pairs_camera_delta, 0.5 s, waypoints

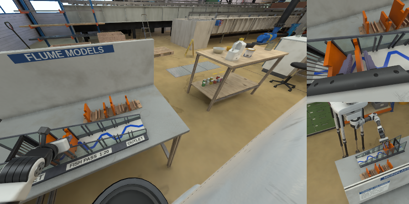R -434 183 501, -31 -4 95, 92 -27 29, 34. Base. Camera 592, 0 -74 -67

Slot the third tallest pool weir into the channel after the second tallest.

position x=+10 y=-36 z=-19 rotation rx=-0.3 ry=+0.3 rz=-0.2 | base forward=+0 left=+0 turn_left=+0.0
